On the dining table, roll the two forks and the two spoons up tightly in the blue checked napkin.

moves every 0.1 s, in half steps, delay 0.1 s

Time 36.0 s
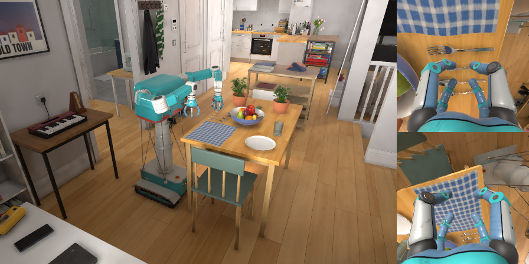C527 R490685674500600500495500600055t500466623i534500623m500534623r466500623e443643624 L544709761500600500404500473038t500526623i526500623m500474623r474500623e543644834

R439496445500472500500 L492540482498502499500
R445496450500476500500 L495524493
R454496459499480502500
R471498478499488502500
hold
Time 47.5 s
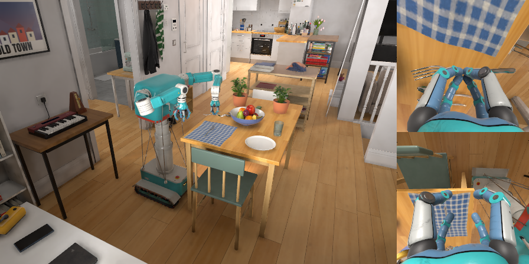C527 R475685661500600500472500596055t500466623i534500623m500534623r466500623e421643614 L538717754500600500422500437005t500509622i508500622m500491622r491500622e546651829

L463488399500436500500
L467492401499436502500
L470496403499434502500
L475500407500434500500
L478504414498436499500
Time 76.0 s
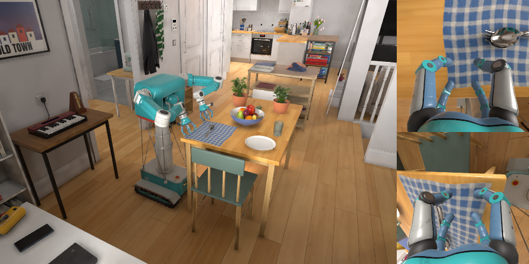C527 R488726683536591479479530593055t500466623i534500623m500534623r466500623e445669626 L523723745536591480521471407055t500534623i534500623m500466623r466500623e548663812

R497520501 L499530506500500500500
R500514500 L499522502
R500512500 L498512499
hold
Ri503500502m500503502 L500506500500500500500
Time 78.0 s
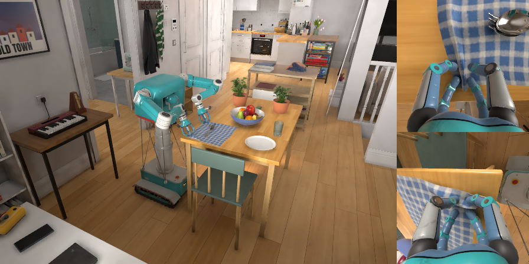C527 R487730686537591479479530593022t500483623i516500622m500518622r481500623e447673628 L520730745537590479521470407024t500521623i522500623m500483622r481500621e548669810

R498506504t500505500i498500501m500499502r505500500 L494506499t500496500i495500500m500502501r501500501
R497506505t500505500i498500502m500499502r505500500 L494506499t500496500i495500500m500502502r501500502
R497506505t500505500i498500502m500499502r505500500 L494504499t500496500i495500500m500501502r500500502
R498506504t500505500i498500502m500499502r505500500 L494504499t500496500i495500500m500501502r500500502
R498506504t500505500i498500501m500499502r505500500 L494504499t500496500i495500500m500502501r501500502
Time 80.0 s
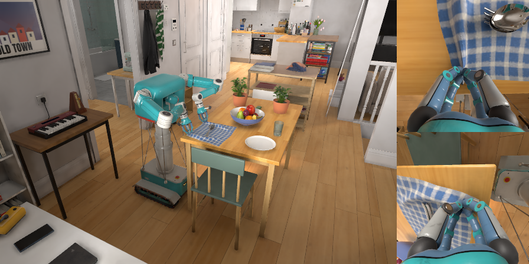C527 R486728688530594483477525594002t500494625i508500624m500510624r490500626e448672629 L517728744530594483523476406000t500506624i508500626m500493622r490500623e548668808

hold
hold
hold
hold
hold
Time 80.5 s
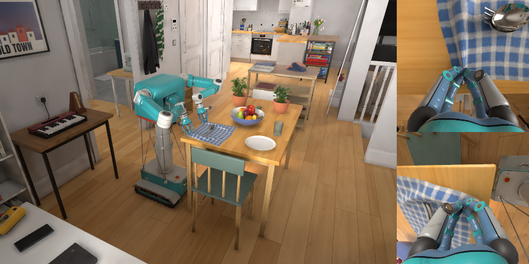C527 R486728688530594483477525594002t500494625i508500624m500510624r490500626e448672629 L517728744530594483523476406000t500506624i508500626m500493622r490500623e548668808

hold
hold
hold
hold
hold
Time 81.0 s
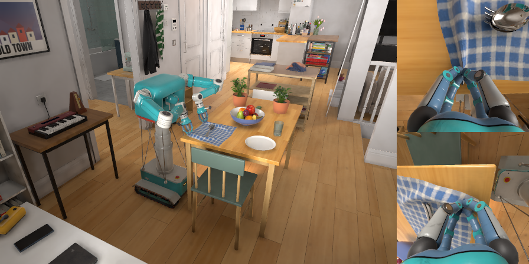C527 R486728688530594483477525594002t500494625i508500624m500510624r490500626e448672629 L517728744530594483523476406000t500506624i508500626m500493622r490500623e548668808

hold
hold
hold
hold
hold
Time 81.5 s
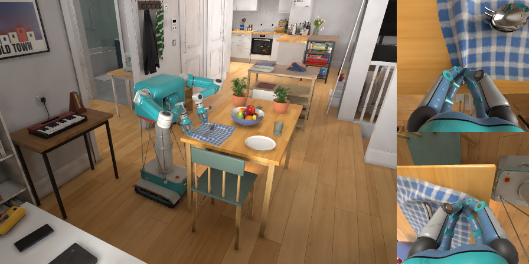C527 R486728688530594483477525594002t500494625i508500624m500510624r490500626e448672629 L517728744530594483523476406000t500506624i508500626m500493622r490500623e548668808

hold
hold
hold
L500496500
hold
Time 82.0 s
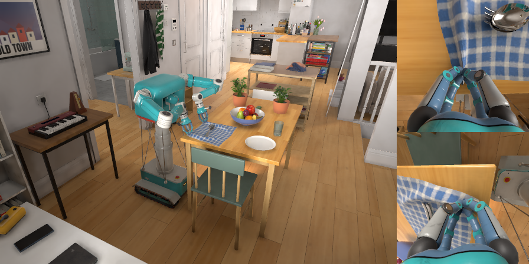C527 R486728688530594483477525594002t500494625i508500624m500510624r490500626e448672629 L517728744530594483523476406000t500506624i508500626m500493622r490500623e548668808

hold
hold
hold
hold
hold
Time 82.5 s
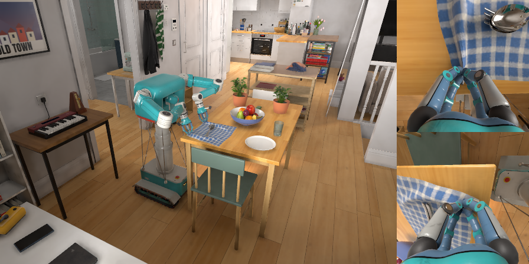C527 R486728688530594483477525594002t500494625i508500624m500510624r490500626e448672629 L517728744530594483523476406000t500506624i508500626m500493622r490500623e548668808

hold
hold
hold
hold
hold
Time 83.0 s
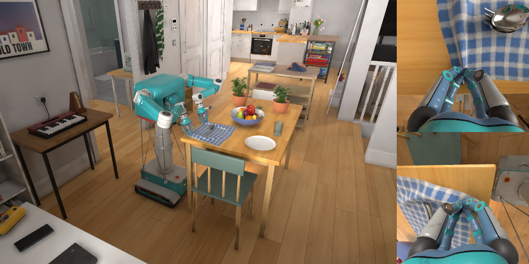C527 R486728688530594483477525594002t500494625i508500624m500510624r490500626e448672629 L517728744530594483523476406000t500506624i508500626m500493622r490500623e548668808

hold
hold
hold
hold
hold
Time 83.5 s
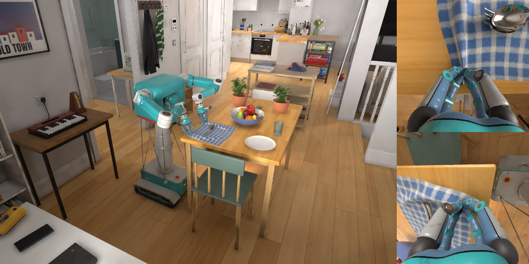C527 R486728688530594483477525594002t500494625i508500624m500510624r490500626e448672629 L517728744530594483523476406000t500506624i508500626m500493622r490500623e548668808

hold
hold
hold
hold
hold
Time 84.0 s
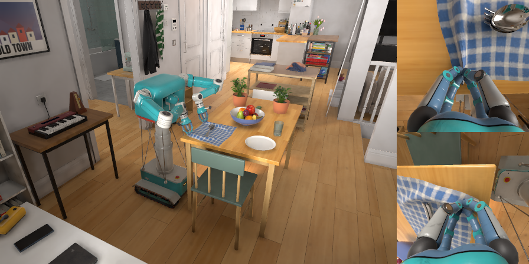C527 R486728688530594483477525594002t500494625i508500624m500510624r490500626e448672629 L517728744530594483523476406000t500506624i508500626m500493622r490500623e548668808

hold
hold
hold
hold
hold
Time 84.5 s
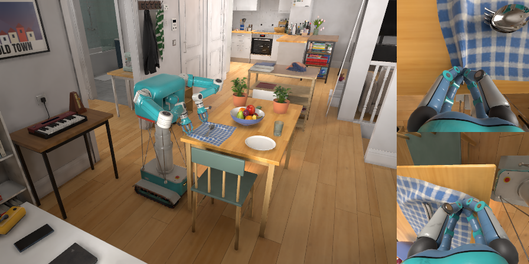C527 R486728688530594483477525594002t500494625i508500624m500510624r490500626e448672629 L517728744530594483523476406000t500506624i508500626m500493622r490500623e548668808

hold
hold
hold
hold
hold
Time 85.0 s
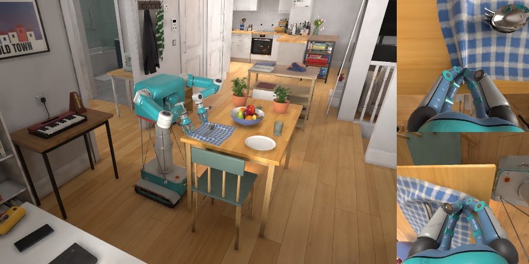C527 R486728688530594483477525594002t500494625i508500624m500510624r490500626e448672629 L517728744530594483523476406000t500506624i508500626m500493622r490500623e548668808

hold
hold
hold
hold
hold
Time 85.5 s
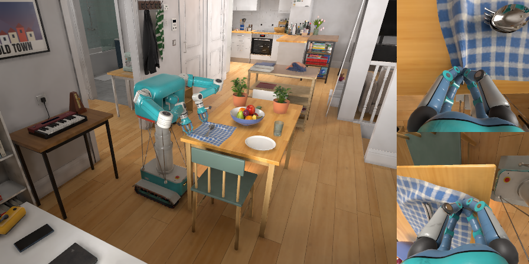C527 R486728688530594483477525594002t500494625i508500624m500510624r490500626e448672629 L517728744530594483523476406000t500506624i508500626m500493622r490500623e548668808

hold
hold
hold
hold
hold
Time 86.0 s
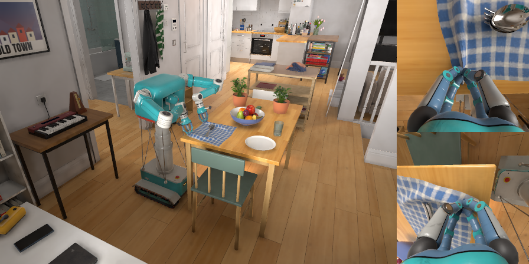C527 R486728688530594483477525594002t500494625i508500624m500510624r490500626e448672629 L517728744530594483523476406000t500506624i508500626m500493622r490500623e548668808

R482496500505500507500 L482498500503500506500
R467496498509500514500 L464498499507500513500
R458498498509500516500 L456496497509500516500
R455498499508500518500 L456496497511500517500
R458498498508500518500 L458496498509500516500
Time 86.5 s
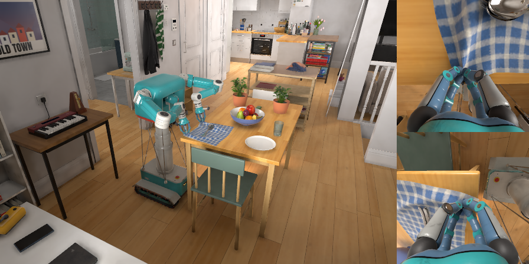C527 R479728688521597488475517595002t500494625i508500624m500510624r490500626e445672626 L510728744521597489525483405000t500506624i508500626m500493622r490500623e548669804

R465498497508500515500 L462498498508502515500e496502478
R480496499505500507500 L480498499
L493498501501500503500
R496498503
hold
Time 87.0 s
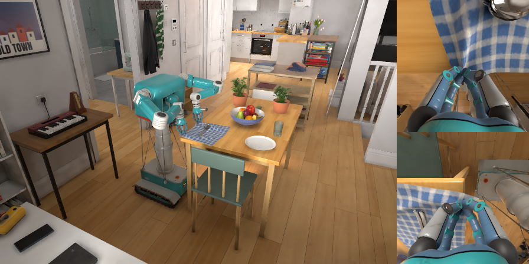C527 R473728688512599493474510596002t500494625i508500624m500510624r490500626e442671624 L504728743512599493526490404000t500506624i508500626m500493622r490500623e547669800

L500496500
hold
hold
hold
hold
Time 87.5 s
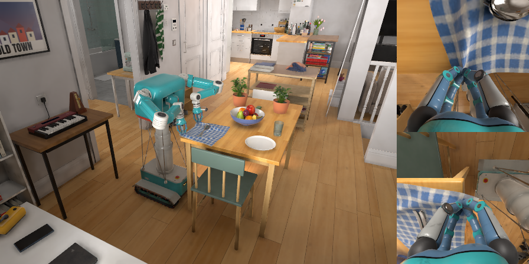C527 R473728688512599493474510596002t500494625i508500624m500510624r490500626e442672624 L504728743512599493526490404000t500506624i508500626m500493622r490500623e547669800

hold
hold
hold
hold
hold
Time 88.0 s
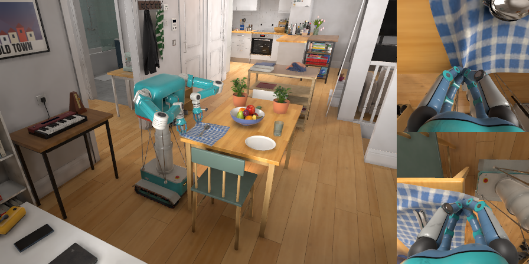C527 R473728688512599493474510596002t500494625i508500624m500510624r490500626e442672624 L504728743512599493526490404000t500506624i508500626m500493622r490500623e547669800

hold
hold
hold
hold
hold
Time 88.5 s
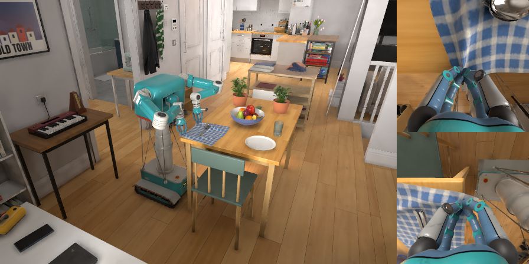C527 R473728688512599493474510596002t500494625i508500624m500510624r490500626e442672624 L504728743512599493526490404000t500506624i508500626m500493622r490500623e547669800

hold
hold
hold
hold
hold
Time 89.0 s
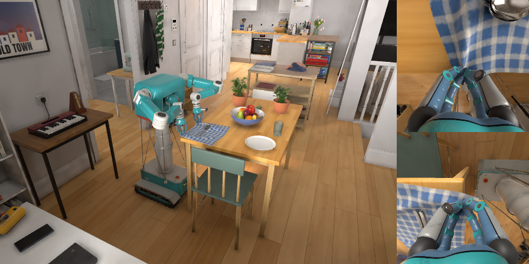C527 R473728688512599493474510596002t500494625i508500624m500510624r490500626e442672624 L504728743512599493526490404000t500506624i508500626m500493622r490500623e547669800

hold
hold
hold
hold
hold
